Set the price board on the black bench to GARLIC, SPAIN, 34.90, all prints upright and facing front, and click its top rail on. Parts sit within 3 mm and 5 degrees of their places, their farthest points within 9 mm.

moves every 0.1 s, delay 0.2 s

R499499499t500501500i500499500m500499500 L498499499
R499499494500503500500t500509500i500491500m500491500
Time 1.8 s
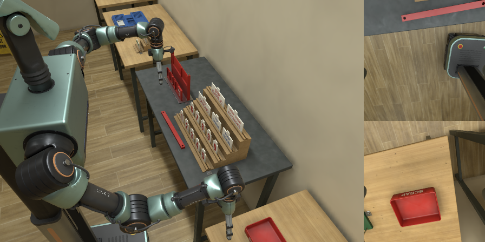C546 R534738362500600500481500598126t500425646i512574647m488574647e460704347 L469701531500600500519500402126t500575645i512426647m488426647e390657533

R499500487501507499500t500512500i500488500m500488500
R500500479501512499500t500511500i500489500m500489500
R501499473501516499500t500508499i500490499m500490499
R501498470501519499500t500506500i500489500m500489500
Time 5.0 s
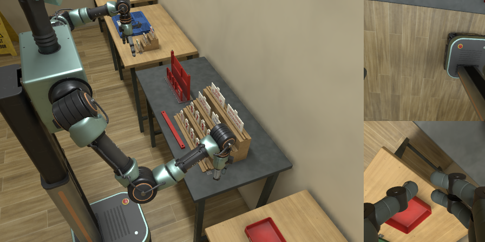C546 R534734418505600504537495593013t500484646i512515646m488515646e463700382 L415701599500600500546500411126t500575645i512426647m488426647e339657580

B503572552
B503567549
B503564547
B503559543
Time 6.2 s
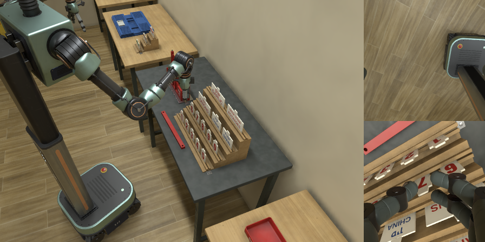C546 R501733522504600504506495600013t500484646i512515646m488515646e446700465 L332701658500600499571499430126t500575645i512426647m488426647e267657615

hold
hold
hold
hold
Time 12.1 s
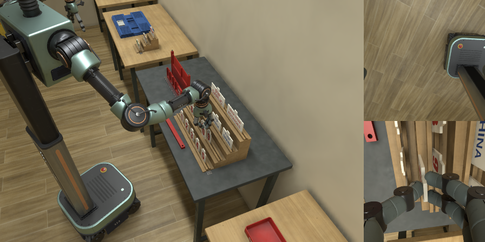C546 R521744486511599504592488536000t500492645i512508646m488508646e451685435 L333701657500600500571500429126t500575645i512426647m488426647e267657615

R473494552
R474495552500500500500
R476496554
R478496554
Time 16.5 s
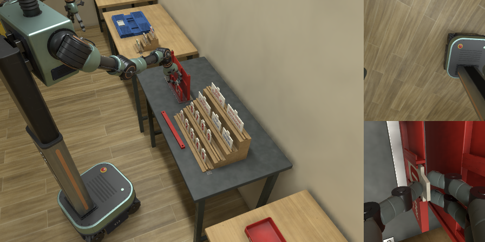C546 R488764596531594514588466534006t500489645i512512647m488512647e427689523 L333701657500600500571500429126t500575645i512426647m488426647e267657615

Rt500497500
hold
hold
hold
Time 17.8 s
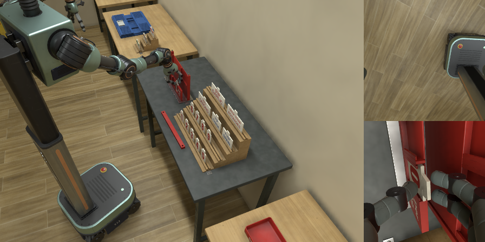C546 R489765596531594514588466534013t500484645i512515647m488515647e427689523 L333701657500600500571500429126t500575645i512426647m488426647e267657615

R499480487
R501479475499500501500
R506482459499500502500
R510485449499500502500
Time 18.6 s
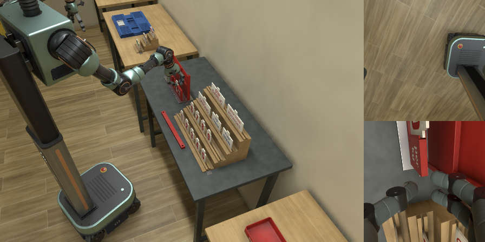C546 R492753572529595513589469534013t500484645i512515647m488515647e423705504 L333701657500600500571500429126t500575645i512426647m488426647e267657615

R523491445
R525491445499501503500
R525492447499501503500
R527492446498500503500
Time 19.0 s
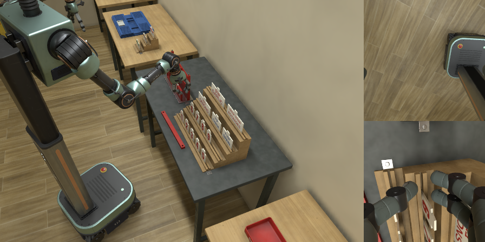C546 R501749549526596511589472535013t500484645i512515647m488515647e431707486 L333701657500600500571500429126t500575645i512426647m488426647e267657615

R528492448
R530491448499500502500
R530491450499500503500
R531491450499500503500
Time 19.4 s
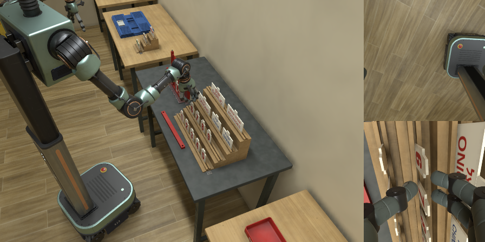C546 R513746527522597509590476535013t500484645i512515647m488515647e443703467 L333701657500600500571500429126t500575645i512426647m488426647e267657615

R533491451499500503500
R534491451499500503500
R535491452499500502500
R535492453498500502500
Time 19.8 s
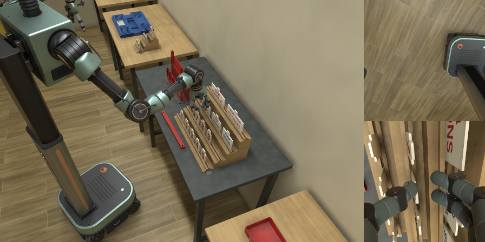C546 R526743507518598508591481536013t500484645i512515647m488515647e453693454 L333701657500600500571500429126t500575645i512426647m488426647e267657615

R535492454498500502500
R536492453499501502500
R535494455499501502500
R532497460498500502500
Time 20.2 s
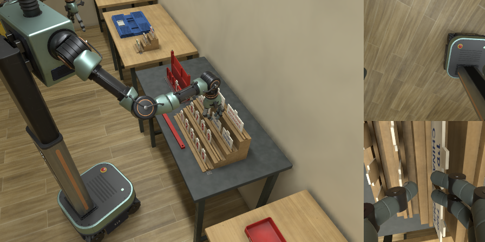C546 R541739487514599506592485536013t500484645i512515647m488515647e461683451 L333701657500600500571500429126t500575645i512426647m488426647e267657615

R523502470
R513506482499500501500
R505505492
hold
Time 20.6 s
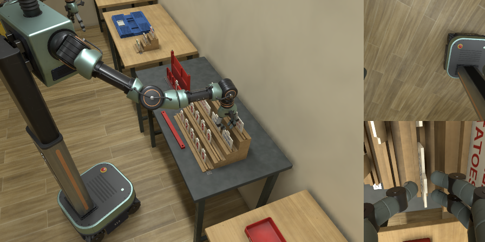C546 R553739473511599505593488536013t500484645i512515647m488515647e468675457 L334701657500600500571500429126t500575645i512426647m488426647e267657615

hold
hold
hold
hold
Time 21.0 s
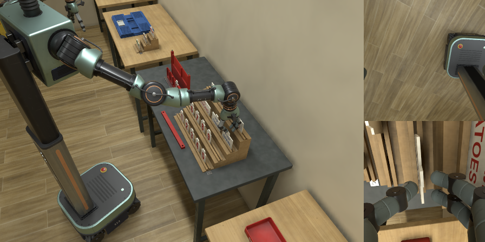C546 R553740472511599504593488536013t500484645i512515647m488515647e469674458 L333701657500600500571500429126t500575645i512426647m488426647e267657615

R498499500
hold
R498499500
hold
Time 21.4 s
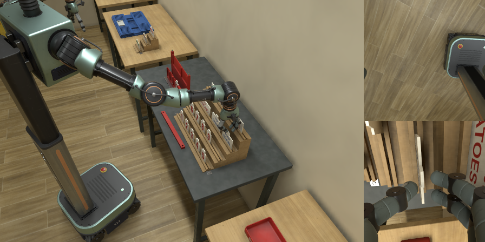C546 R553741472511599504593488536013t500484645i512515647m488515647e468674458 L333701657500600500571500429126t500575645i512426647m488426647e267657615

hold
R499502500
R499506501
R499510501
R499512500t500504500i500495499m500495499
R498512499500499500500i500494499m500494499
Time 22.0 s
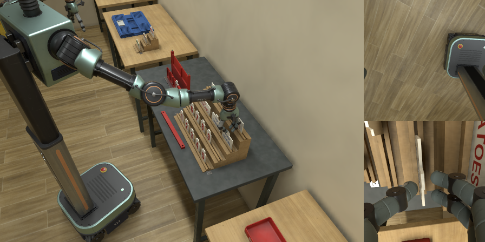C546 R553742472511599504593488536013t500484645i512515647m488515647e469674459 L333701657500600500571500429126t500575645i512426647m488426647e267657615

R498509499t500504501i500494500m500494500
R499504499t500504500i500495500m500495500
Rt500505500i500495500m500495500
Rt500506500i500495500m500495500
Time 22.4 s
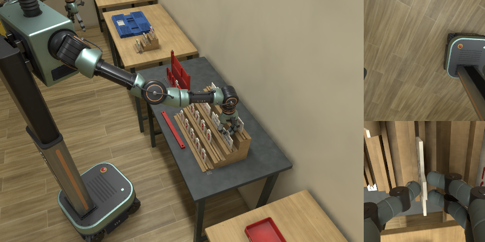C546 R553747473511599504592489537004t500488646i512510647m488510647e469674461 L333701657500600500571500429126t500575645i512426647m488426647e267657615

Rt500503499i500498499m500498499
Rt500506496i500496497m500496497
R498498499t500508495i500493496m500493496
R499492499m500494497
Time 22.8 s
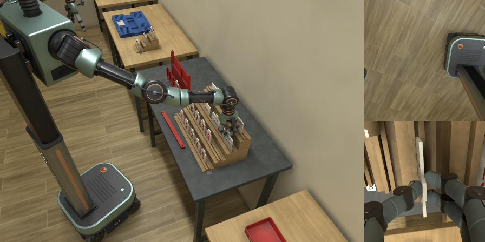C546 R553747473511599504592488537001t500490646i512508647m488508647e469674461 L333701657500600500571500429126t500575645i512426647m488426647e267657615

R498486500t500508497m500494498
R492481505
R482481513
R473482524
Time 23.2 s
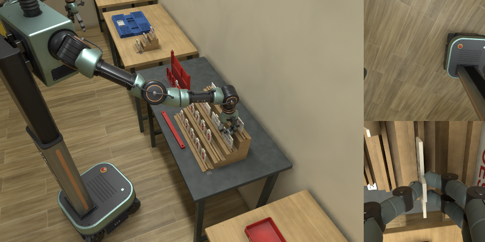C546 R553744473511599504592488537000t500491645i512507646m488507646e468676458 L334701657500600500571500429126t500575645i512426647m488426647e267657615

R467484534
R467485543
R469485548
R473485550
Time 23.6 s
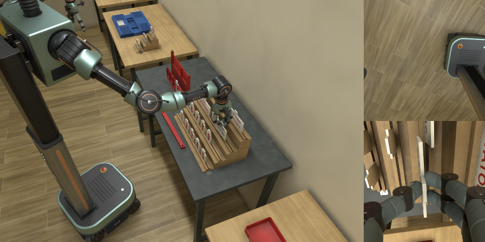C546 R542737484511599504592488537000t500491645i512507646m488507647e461683451 L333701657500600500571500429126t500575645i512426647m488426647e267657615

R476485551
R479485551
R481484551
R482484551
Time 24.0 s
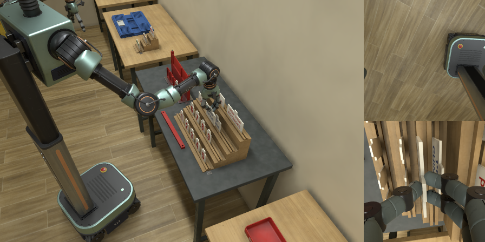C546 R531731505511599504592488537000t500491645i512507646m488507647e459689462 L333701657500600500571500429126t500575645i512426647m488426647e267657615

R483484553
R484484553
R485484552
R486484551
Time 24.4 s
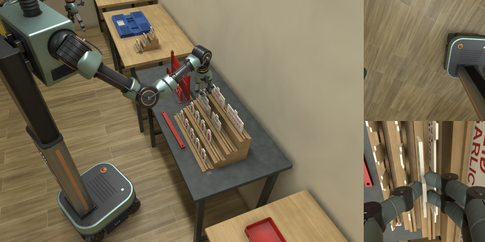C546 R524725527511599504592488536000t500491645i512507646m488507647e457690482 L333701657500600500571500429126t500575645i512426647m488426647e267657615

R486484552
R487483552
R487483551
R487484551
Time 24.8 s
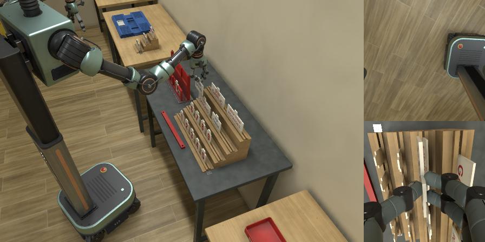C546 R519719549511599504592489537000t500491645i512507646m488507647e454685501 L333701657500600500571500429126t500575645i512426647m488426647e267657615

R485484552501500499500
R484485551
R482488550
R478493547
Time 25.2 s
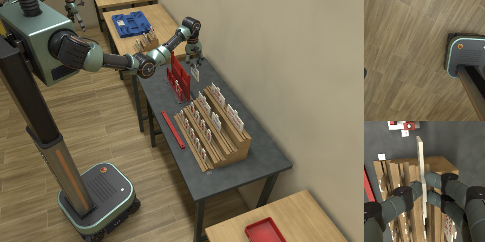C546 R513712572511599504592488537000t500491645i512507646m488507647e450674518 L333701657500600500571500429126t500575645i512426647m488426647e267657615

R475501542
R477514531
R483525517
R490527506
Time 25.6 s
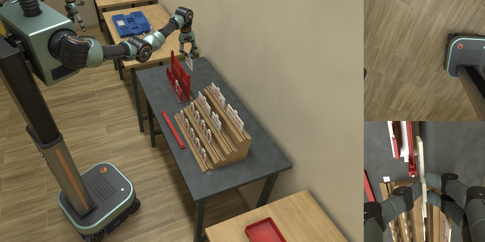C546 R504711591512599504592488537000t500491645i512507646m488507647e446664529 L333701657500600500571500429126t500575645i512426647m488426647e267657615

R496520500
R499510497
hold
R499499498
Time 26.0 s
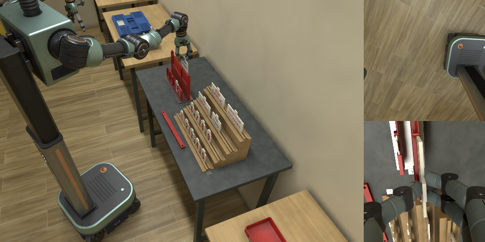C546 R501721595512599504592488536000t500491645i512507646m488507647e444665529 L333701657500600500571500429126t500575645i512426647m488426647e267657615

hold
hold
Rt500508496i500494498m500493497
hold
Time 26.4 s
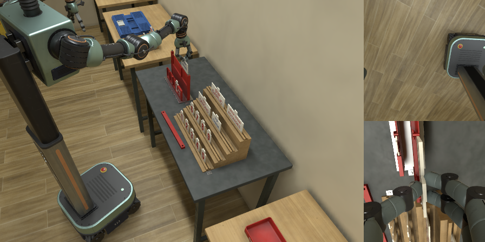C546 R501722595512599504592488536000t500491645i512507646m488507647e444665529 L333701657500600500571500429126t500575645i512426647m488426647e267657615

R500499496
R500499495
hold
hold
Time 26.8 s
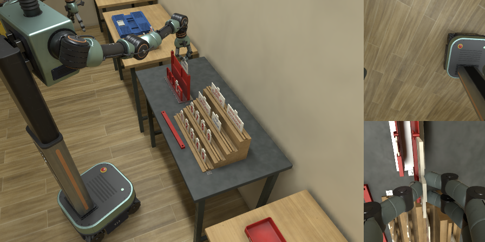C546 R501722595512599505592488536000t500491645i512508647m488507646e444666529 L333701657500600500571500429126t500575645i512426647m488426647e267657615

hold
R500501498
R500504498500500501500
R500506498
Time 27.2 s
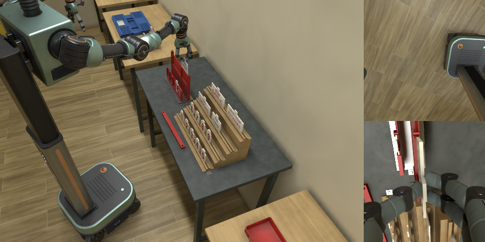C546 R501722594512599504592488536000t500491645i512508647m488507646e444666529 L333701657500600500571500429126t500575645i512426647m488426647e267657615

R500507498500500501500
R500509497
R500509497
R499512497
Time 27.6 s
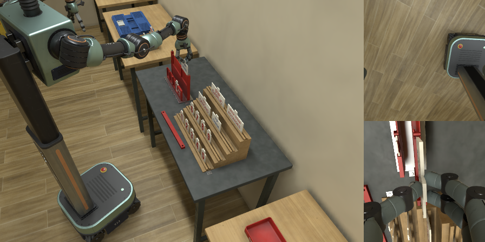C546 R501725594510599504592489537000t500491645i512508647m488507646e445663529 L333701657500600500571500429126t500575645i512426647m488426647e267657615

R499513498501499500500
R499516497502499496500
R498516497503500493500
R496519496504500492500
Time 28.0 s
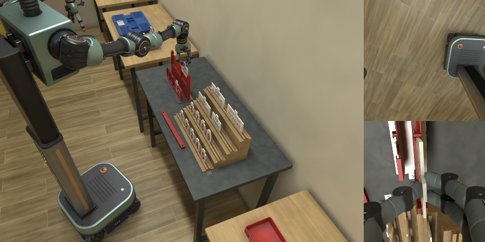C546 R501731595512599505592487537000t500491645i512508647m488507646e445664529 L333701657500600500571500429126t500575645i512426647m488426647e267657615

R498519497504500491500
R498518497502500494500
R500514499501500496500t500507497m500494497
R500509498t500503499i500497499m500497499
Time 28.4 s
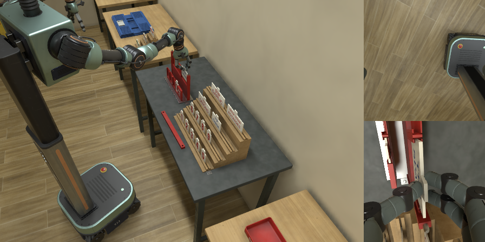C546 R501739594522597509590476536000t500491645i512508647m488507646e438678526 L333701657500600500571500429126t500575645i512426647m488426647e267657615

R500504498t500499500i500501500m500501500
Rt500498500i500502500m500502500
Rt500497500i500503500m500503500
Rt500496500i500504500m500504500
